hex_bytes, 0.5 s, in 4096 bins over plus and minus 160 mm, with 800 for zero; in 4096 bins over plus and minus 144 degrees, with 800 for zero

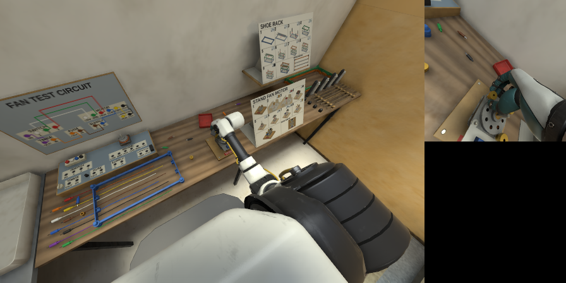R 26 661 512, 1 100 -1, -58 1 81, 19, tips 15 30 125, 24 63 126, 6 64 126, -10 40 66, -22 39 59. Base. Head -29 55. Camera 1553, 0 82 57, 100 0 0

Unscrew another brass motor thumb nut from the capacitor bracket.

7F47FC7FF8017F9591FE180382E7F77F27ED7FE7FF7E97F380C7FE803800800800800800800800800
